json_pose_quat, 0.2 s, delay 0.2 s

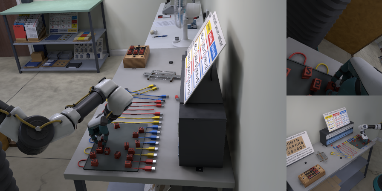R 355 -424 869, 0 0 -100, -17 98 0, 7, tips 15 31 125, 15 63 126, 7 43 74, -10 40 66, -22 39 59. Base. Camera -330 -1082 1570, 74 48 -48, 51 -86 -7
{"arm": {"position": [0.355, -0.424, 0.869], "rotation": [0.001, -0.087, 0.996, 0.001], "gripper": 0.007, "thumb": [0.015, 0.031, 0.125], "index": [0.015, 0.063, 0.126], "middle": [0.007, 0.043, 0.074], "ring": [-0.010, 0.040, 0.066], "little": [-0.022, 0.039, 0.059]}, "base": [0.000, 0.000, 0.000]}

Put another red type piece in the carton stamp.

{"arm": {"gripper": 0.000, "thumb": [0.015, 0.039, 0.122], "index": [0.016, 0.055, 0.123], "middle": [0.007, 0.043, 0.071], "ring": [-0.010, 0.040, 0.063], "little": [-0.021, 0.039, 0.056]}}
